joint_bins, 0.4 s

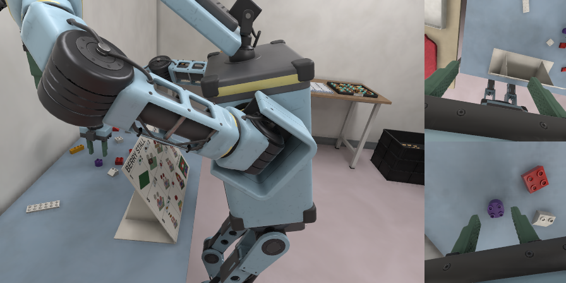R joints 104 25 -115 65 -81 65 135, 587 -215 61, 1 0 -100, -99 11 -1, 50. L joints 135 31 -82 82 113 -115 59, 465 181 501, 0 0 -100, 2 -100 0, 110. Torso joints 480. Base. Camera 128 744 681, -1 -88 -47, -99 -4 9

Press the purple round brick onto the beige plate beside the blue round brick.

123 122 130 117 130 127 126 115 128 128 128 128 128 128 127 255 128 128 128 128
